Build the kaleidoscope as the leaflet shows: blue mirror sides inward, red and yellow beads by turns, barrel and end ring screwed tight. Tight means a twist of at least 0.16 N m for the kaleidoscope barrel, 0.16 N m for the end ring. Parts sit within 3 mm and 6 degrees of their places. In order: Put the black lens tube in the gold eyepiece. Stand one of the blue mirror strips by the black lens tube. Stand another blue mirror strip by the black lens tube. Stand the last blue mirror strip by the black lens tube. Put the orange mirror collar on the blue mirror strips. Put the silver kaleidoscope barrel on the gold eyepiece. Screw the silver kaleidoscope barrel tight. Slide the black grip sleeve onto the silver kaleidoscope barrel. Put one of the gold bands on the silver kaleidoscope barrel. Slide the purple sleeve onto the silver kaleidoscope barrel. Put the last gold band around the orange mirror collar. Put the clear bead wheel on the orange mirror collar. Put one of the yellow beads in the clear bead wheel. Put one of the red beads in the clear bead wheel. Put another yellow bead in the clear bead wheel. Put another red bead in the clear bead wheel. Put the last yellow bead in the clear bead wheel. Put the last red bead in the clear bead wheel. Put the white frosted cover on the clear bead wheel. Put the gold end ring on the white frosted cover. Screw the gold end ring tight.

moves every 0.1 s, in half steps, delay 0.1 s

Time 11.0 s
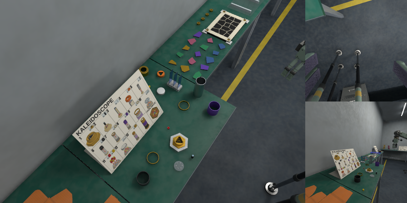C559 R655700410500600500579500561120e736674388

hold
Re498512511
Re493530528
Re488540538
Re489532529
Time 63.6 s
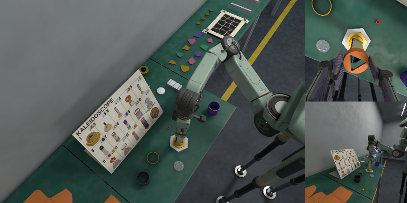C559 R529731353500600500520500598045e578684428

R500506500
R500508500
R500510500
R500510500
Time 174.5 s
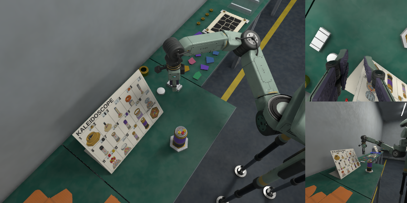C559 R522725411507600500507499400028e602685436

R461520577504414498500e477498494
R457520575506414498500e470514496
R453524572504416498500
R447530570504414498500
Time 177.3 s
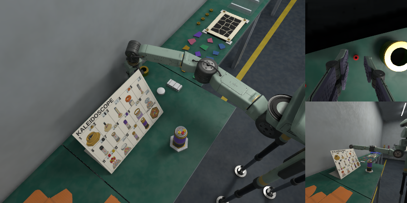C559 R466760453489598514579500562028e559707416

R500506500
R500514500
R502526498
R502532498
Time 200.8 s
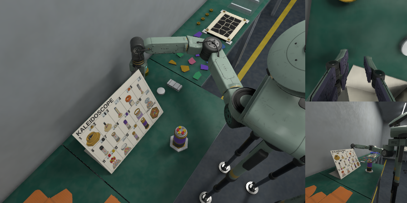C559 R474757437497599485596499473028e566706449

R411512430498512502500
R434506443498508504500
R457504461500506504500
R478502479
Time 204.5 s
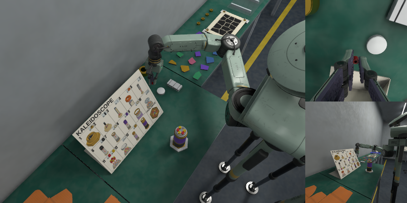C559 R498752435492598484593501463009e592704452

R570448409
R557452402502500496500
R549452398504500496500
R543454393506500496500
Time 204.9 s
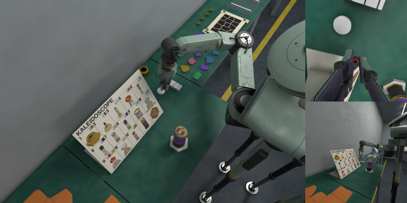C559 R514741417493599485593501463009e604697451

R538456391506500494500
R532458389508498493500
R530458386508498495500
R528460384508500495500e429454489
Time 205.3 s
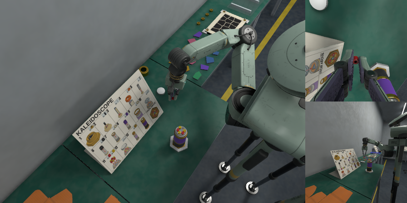C559 R523732395496600492593501463009e601685448

R526462382506500496500e407466489
R520468386506500496500e389472484
R520472388504500496500e374482477
R515484405502500496500e386490476
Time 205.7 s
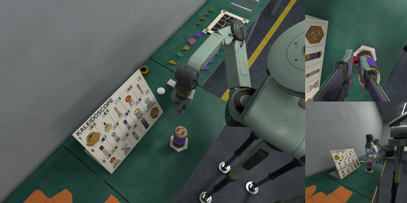C559 R529724371498600498593501463009e583676444

R509498431502500498500e406502479
R505514460500500498500e441510488
R503524486e478514500
R500518498
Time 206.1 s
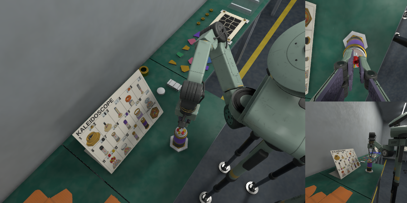C559 R531723356500600501593501463009e564675439

hold
hold
hold
R500500500
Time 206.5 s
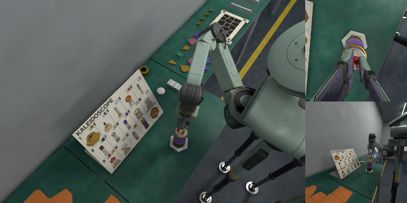C559 R531725356500600500593500463009e563676440

R500504500
R500510500
R500512500
R500510498
R500510498
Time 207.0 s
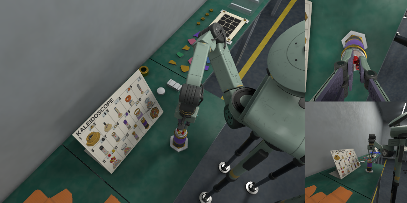C559 R531727356500600500593500463009e563676440

R500510500
hold
R500502500
hold
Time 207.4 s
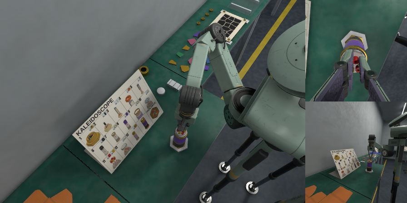C559 R531729356500600500593500463009e563677440

hold
R500500500500500500509
hold
hold
hold
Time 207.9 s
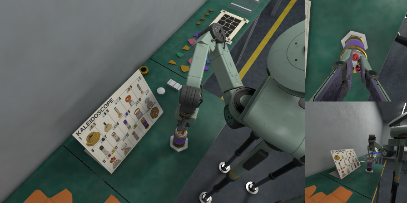C559 R531729356500600500593500463015e563677440

hold
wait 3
R500488502
R501478510500500500540
R499482536500500500540
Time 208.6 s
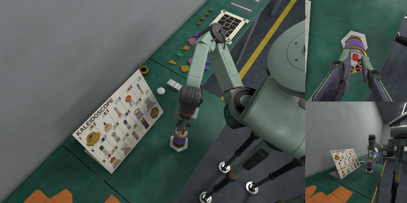C559 R531728356500600500593500463018e563677440

R497496564500500500540
R492514591500500500540
R489528605500500500534e589554534
R484536609e600538525
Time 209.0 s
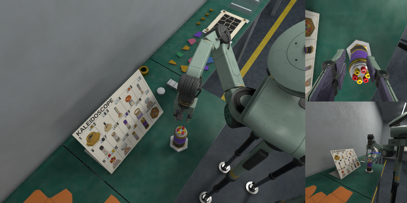C559 R530727368500600499593500463042e573685446

R480542612e601516511
R476548612e583520506
R472550610
R467550603e538528503
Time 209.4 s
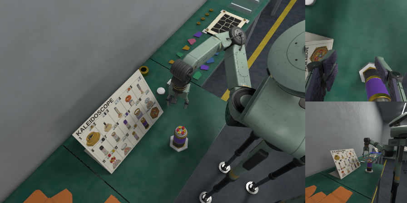C559 R526736392500600499593499463067e593692450

R461554603e532504498
R457556603
R455556597
R454556589
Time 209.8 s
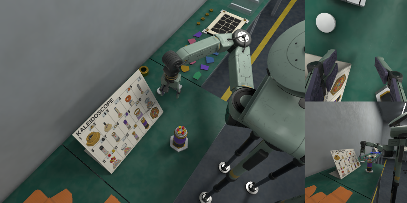C559 R518747413501600498593499463067e599697451

R456554579
R464540559504500502500
R475526538
R487512517
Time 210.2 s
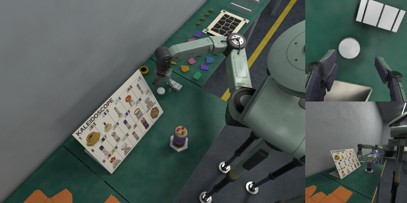C559 R508758431501600499593499463067e595704452

hold
hold
hold
R500508500
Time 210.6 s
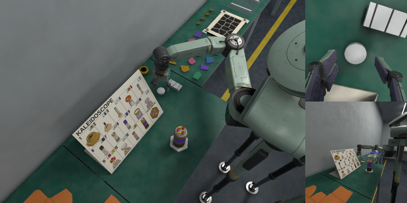C559 R507759432500600500593500463067e595704452

R498516500
R498528500
R498536500
R500534500
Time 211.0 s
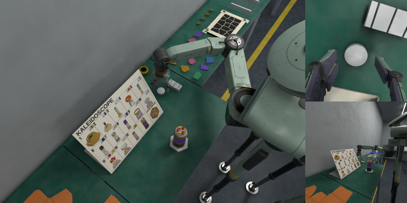C559 R507762432500600500593500463067e595705453

R500522500
R500512500
hold
hold
